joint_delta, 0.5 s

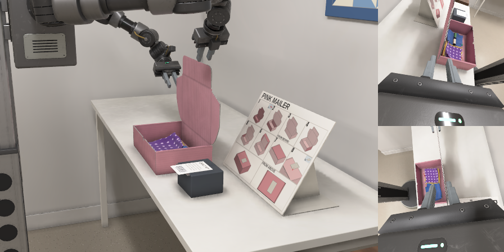R joints 96 37 -92 96 -55 22 64, 569 -114 1169, 2 63 -78, 100 5 7, 27. L joints 80 48 -113 77 -20 45 -131, 575 253 1000, 3 -84 -55, -100 -4 0, 26. Torso joints 868. Base. Camera -32 -1623 1412, 33 90 -29, 94 -34 1

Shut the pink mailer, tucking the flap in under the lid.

R490487500462502522516500 L494483496471506531485500 T501 B500500500
